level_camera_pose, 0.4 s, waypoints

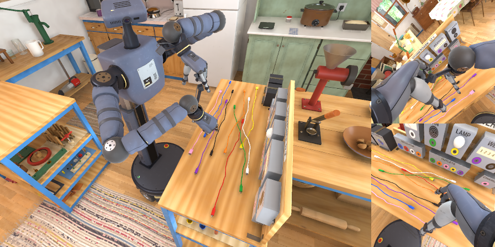R 50 647 636, -16 87 47, 91 31 -27, 72, tips 15 -12 123, 15 106 124, 6 44 75, -10 40 66, -21 39 60. L 12 439 662, 0 100 0, -84 0 55, 72, tips 15 12 123, 15 -106 124, 6 -44 75, -10 -40 66, -22 -39 60. Base. Camera 1691, -5 70 71, 100 7 0
R512662409484587547591531473072t500500500i500500500m500500500r500500500l500500500 L503610415500600500416500555072t500500500i500500500m500500500r500500500l500500500 B500500500

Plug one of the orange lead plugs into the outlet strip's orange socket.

R524668423481595524592526470072 Ll500499501
